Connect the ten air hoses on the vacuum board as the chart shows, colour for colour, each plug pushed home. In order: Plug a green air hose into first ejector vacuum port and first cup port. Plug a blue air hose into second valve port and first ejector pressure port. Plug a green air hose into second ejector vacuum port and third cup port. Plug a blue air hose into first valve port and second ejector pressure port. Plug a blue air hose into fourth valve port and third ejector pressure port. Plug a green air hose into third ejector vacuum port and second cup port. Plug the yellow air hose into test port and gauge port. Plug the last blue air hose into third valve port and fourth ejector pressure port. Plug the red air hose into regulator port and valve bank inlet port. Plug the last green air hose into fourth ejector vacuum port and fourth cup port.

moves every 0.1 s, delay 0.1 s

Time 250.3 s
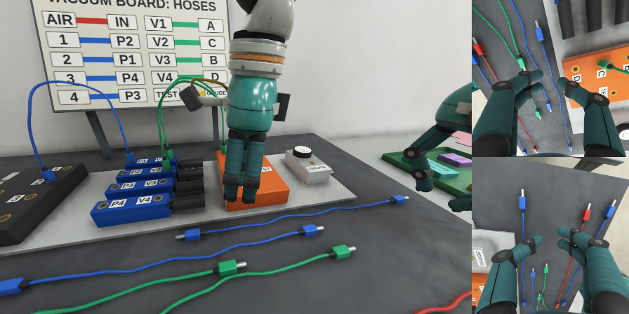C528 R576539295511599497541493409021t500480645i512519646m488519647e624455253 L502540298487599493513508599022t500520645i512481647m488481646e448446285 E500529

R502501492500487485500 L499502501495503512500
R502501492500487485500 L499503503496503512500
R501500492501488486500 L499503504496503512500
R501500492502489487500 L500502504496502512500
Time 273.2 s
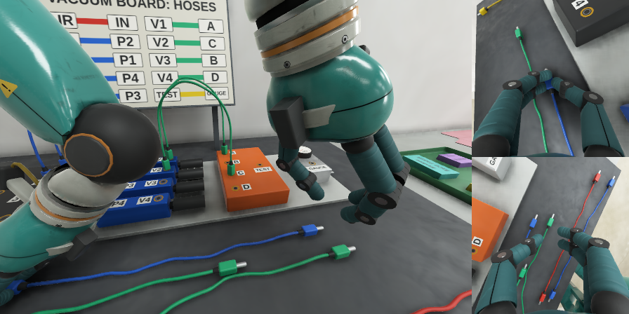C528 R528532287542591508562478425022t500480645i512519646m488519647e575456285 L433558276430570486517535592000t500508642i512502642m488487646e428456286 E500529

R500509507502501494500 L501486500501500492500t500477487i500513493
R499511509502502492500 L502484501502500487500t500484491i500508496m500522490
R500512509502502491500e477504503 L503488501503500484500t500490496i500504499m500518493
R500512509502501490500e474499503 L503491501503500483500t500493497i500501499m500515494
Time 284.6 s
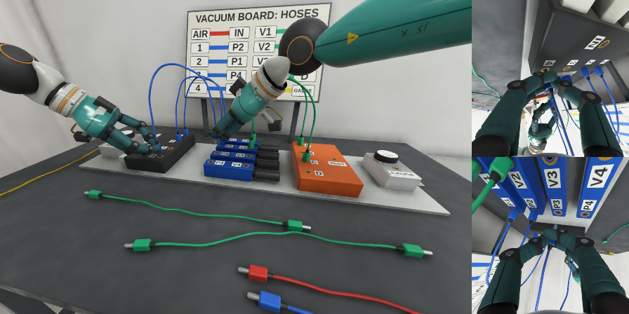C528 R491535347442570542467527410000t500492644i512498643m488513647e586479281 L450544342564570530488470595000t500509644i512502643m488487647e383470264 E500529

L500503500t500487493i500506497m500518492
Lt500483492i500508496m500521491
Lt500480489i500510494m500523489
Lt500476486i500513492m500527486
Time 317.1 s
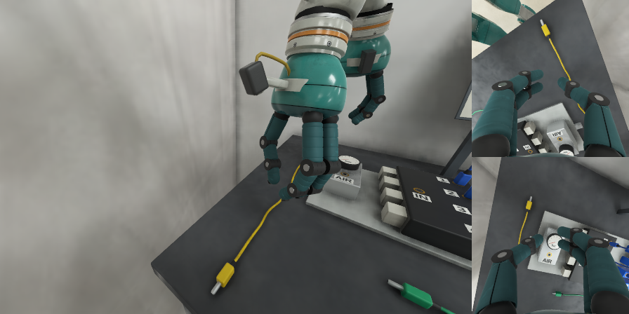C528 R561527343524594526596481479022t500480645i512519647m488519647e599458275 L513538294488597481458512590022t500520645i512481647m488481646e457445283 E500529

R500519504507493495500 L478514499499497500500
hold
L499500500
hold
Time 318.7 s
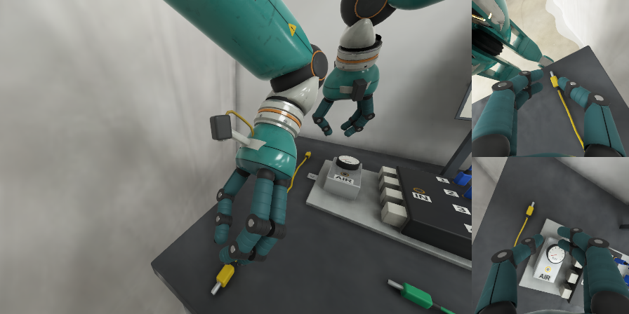C528 R561532344526591533596478484022t500480645i512519647m488519647e599460276 L498548280459573445452534581022t500520645i512481647m488481646e464464284 E500529

hold
L500500500500500500500
hold
L500506501
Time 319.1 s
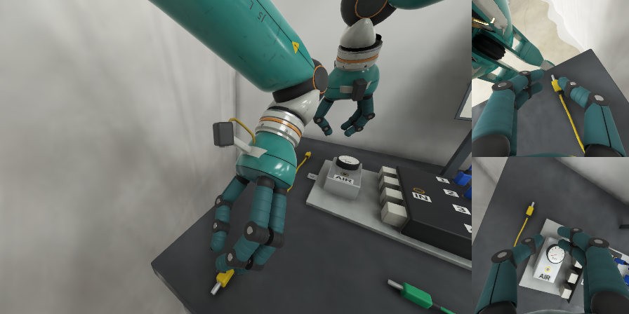C528 R561532344526591533596478484022t500480645i512519647m488519647e599460275 L498549279457571444452535580022t500520645i512481647m488481646e466467284 E500529

L499515502500498500500
L499521502
L500519501
L500513500t500496500i500505500m500504500
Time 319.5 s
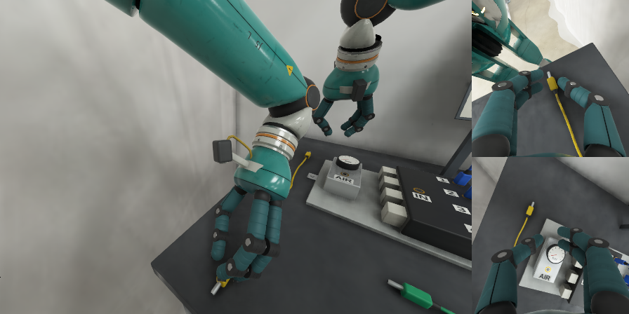C528 R561532344526591533596478484022t500480645i512519647m488519647e599460275 L497555280458570443450535579022t500520645i512481647m488481646e466472283 E500529

L500508500
Lt500496500i500506499m500504500
L501504499t500497501i500506500m500505500
Lt500497501i500505500
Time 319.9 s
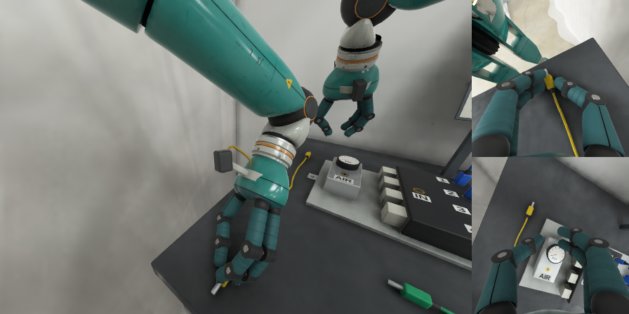C528 R561532344526591533596478484022t500480645i512519647m488519647e599460276 L497558280458571443450535579009t500513644i512487646m488485646e467475283 E500529

L500503499t500498501i500505500m500505500
L500503499t500503501i500505500m500499500
Li500505500
Lt500497499i500504498m500506498
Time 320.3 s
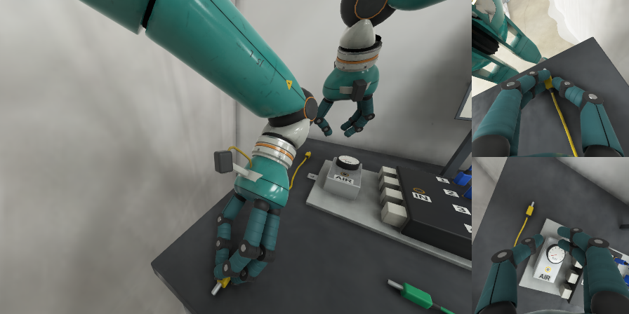C528 R561532344526591533596478484022t500480645i512519647m488519647e599460276 L497558280458571443450535579005t500511644i512492647m488485647e467475283 E500529

Lt500484493i500512494m500517494
Lt500473485i500521488m500525489
Lt500471481i500524486m500526486
Lt500473482i500518489m500528485
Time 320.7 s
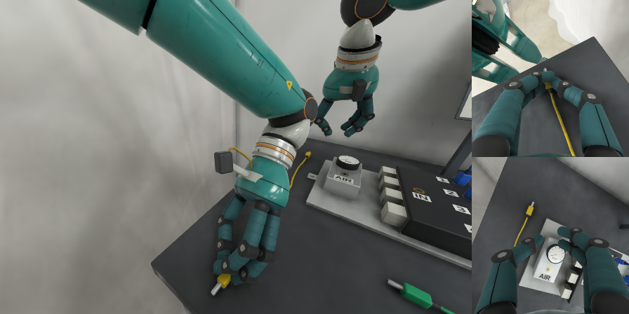C528 R561532344526591533596478484022t500480645i512519647m488519647e599460276 L497558280458570443450535579000t500507643i512502642m488486647e467475283 E500529

R500500501 L500501500t500475484i500514492m500530485
R498504506503501498500 L502494499503501498500m500530484
R495508511505501496500 L503487499506502495500t500476485
R493511514507501495500 L505484500510504492500t500477487i500512493m500529485
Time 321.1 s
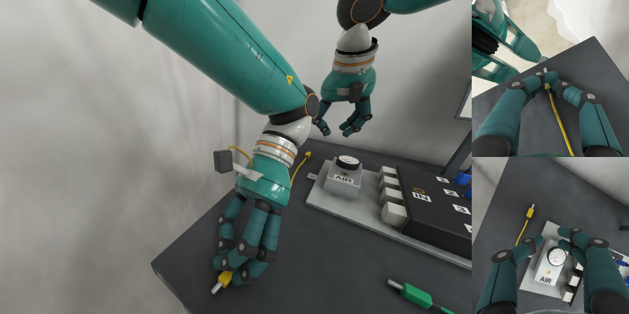C528 R560533347529589536596476482022t500480645i512519647m488519647e597461277 L498555280460574446453533582000t500506642i512503642m488486647e465470284 E500529

R493512515508501495500 L507487500512505490500t500483491i500508496m500525488
R493512515508501495500 L508490500513506489500t500488494i500504498m500520491
R493512515508501494500 L508491500513506488500t500492497i500501500m500517493
R493512515508501494500e479508508 L507491500513506488500i500501499
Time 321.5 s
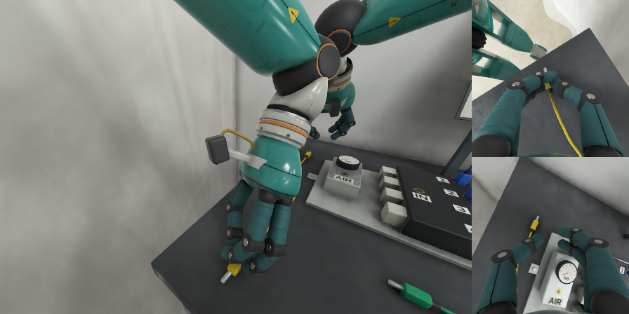C528 R558538353535582544593472479022t500480645i512519647m488519647e592464280 L501552280468587462463525589000t500507643i512502643m488486647e461460285 E500529

R493514515508501494500 L507491500513505488500t500491496
R493517516508501494500 L507491500512506487500t500489495i500503498e488471496
R494523515507501495500 L507491499511506487500
R496516510505501497500 L504493500507503492500
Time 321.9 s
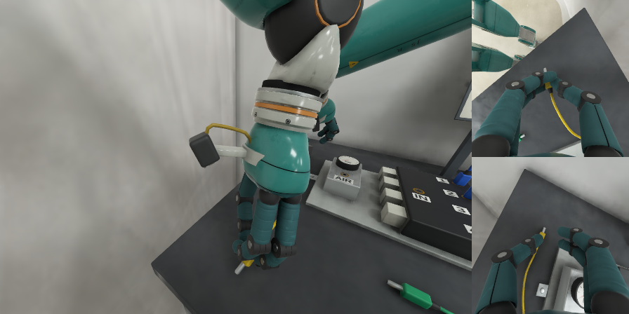C528 R555544360543573553590466473022t500480645i512519647m488519647e582470283 L504548280483597482475514596000t500508644i512501643m488486647e456447284 E500529

R498505504 L501497500503501497500
hold
hold
hold
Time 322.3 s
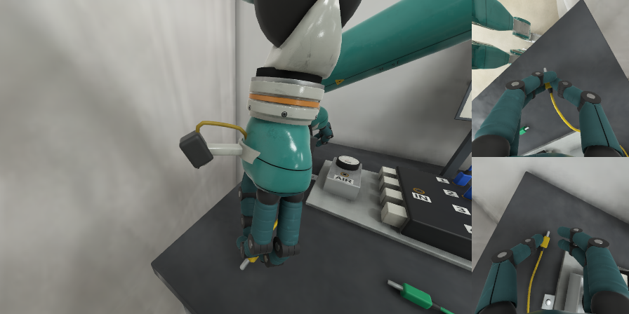C528 R555547362545571555589465472022t500480645i512519647m488519647e578473284 L505547280487598487477510597000t500508644i512501643m488486647e454443283 E500529

R500511499500499500500
R500521499500498499500
R500524499
R500517500t500504500i500496500m500496500
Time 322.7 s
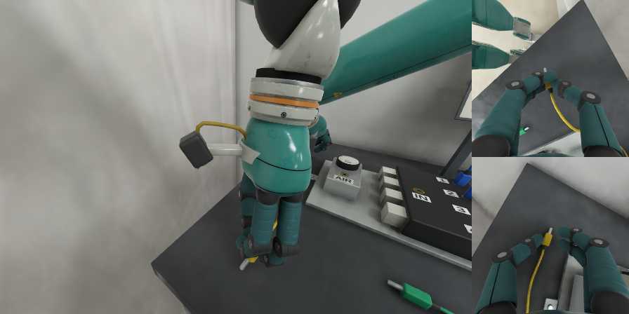C528 R555553362544570555590464473022t500480645i512519647m488519647e577477284 L505547280487598487477510597000t500508644i512501643m488486647e454443283 E500529

R500511500t500505500i500495500m500495500
Rt500504500i500495500m500495500
R501505499t500504501i500495500m500495500
R501505499t500503501i500495500m500495500
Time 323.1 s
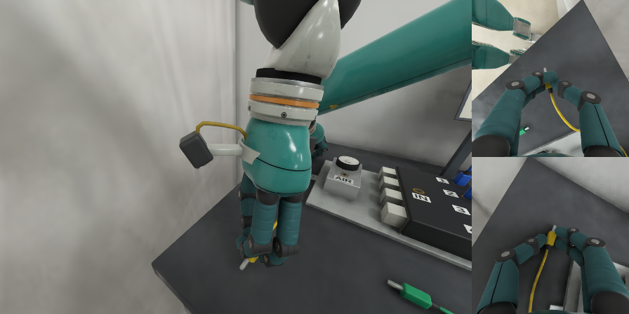C528 R554556362544570556590465473009t500487645i512514647m488514647e576479284 L505547280487598487477510597000t500508644i512501643m488486647e454443283 E500529

Rt500503501i500495500m500495500
R502504499499500500500t500497501i500495500m500500499
Ri500495500m500500499
Rt500499500i500497500m500498499
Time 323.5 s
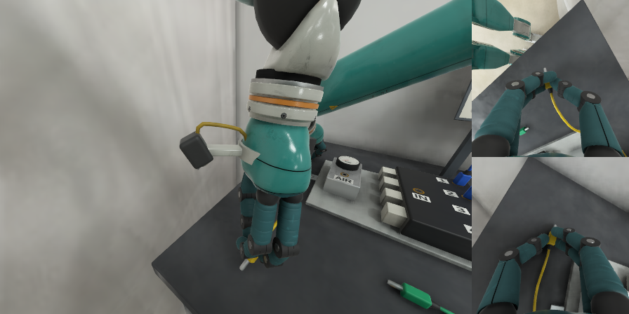C528 R554556362544570556590465473005t500489645i512508647m488515647e576479284 L505547280487598487477510597000t500508644i512501643m488486647e454443283 E500529

Rt500512495i500492496m500488496
Rt500523488i500483491m500478491 Lm500518492
Rt500531480i500476485m500473486
R501504499t500529481i500479488m500473486
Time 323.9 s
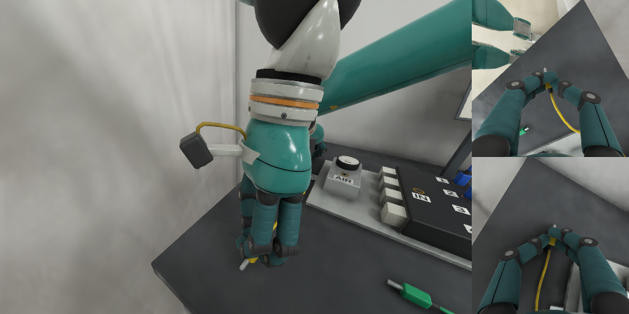C528 R554556362544570556590465473000t500494643i512499642m488514647e576479284 L505547280487598487477510597000t500508644i512501643m488486647e454443283 E500529

Rt500526483m500470485
Rt500525484i500487492
R501496498497500502500
R500487498494500504500
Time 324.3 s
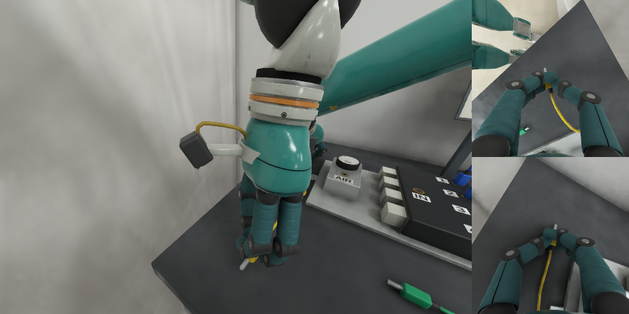C528 R554556362544571555590465474000t500494643i512498642m488514647e576479284 L505547280487598487477510597000t500508644i512501643m488486647e454443283 E500529

R500478497491500507500t500524485 L501498500
R501476495488501510500t500518489i500491495m500473487 L502495500499500501500
R509475491486503511500t500513494i500496498m500478490 L504486500497499502500
R518472487485505511500t500508497i500499500m500482493 L508474499496499504500
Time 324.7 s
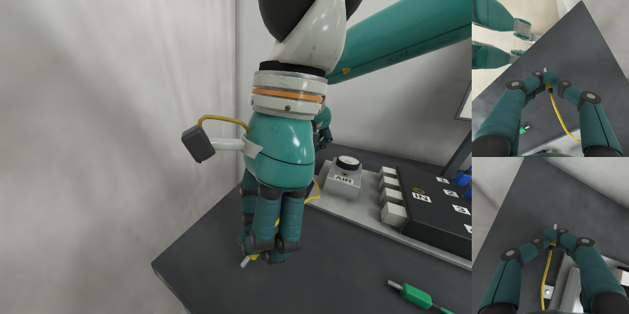C528 R555548359536583543593472477000t500494643i512498642m488515647e581473283 L506545280486598485477511597000t500508644i512501643m488486647e454442283 E500529

R527468483486508512500t500511496i500497499m500480492 L512461500495499506500
R533466480487510511500t500515492i500494497m500478490 L514454499493499507500
R537464479488510511500t500519489i500491495m500476489 L515451499492498508500t500488494i500505498m500520491
R537464479488510511500t500522486i500489493m500474486 L514451499492498508500t500484492i500507496m500523489
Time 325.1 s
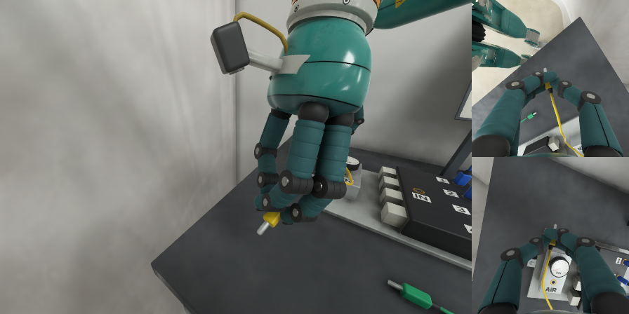C528 R569532350523595520594484469000t500493644i512499643m488514647e597463277 L511525280477594476473518595000t500508644i512501643m488486647e459437280 E500529

R534463479489511511500t500524485i500487492m500471485 L512450502493498506500t500481490i500510495m500525488
R528460480490512511500t500525483i500486491m500469483 L509451506496498503500t500478488i500512494m500527486
R518455482491514510500t500525484i500487492 L502453514501498498500t500476485i500513492m500530484
R507451484493516508500i500487492m500468483 L494456522506497493500t500474484i500514491m500532483
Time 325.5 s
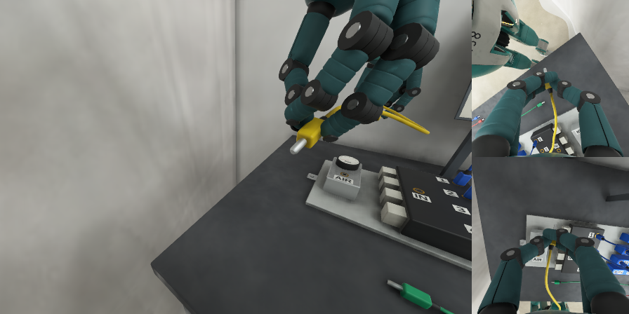C528 R580515340508600503589494454000t500494643i512497641m488514647e606455270 L515504283474592470470521593000t500507644i512503642m488486647e461430276 E500529

R498449486494517507500 L488458528510497489500t500478487i500511493m500529485
R495448488495517507500 L487460530512497488500t500483491i500507496m500526487
R496463491496512505500t500524485 L491472521509498491500t500489495i500503498m500521490
R499485496t500519489i500492495m500473486 L496489509t500491496i500501499m500519491
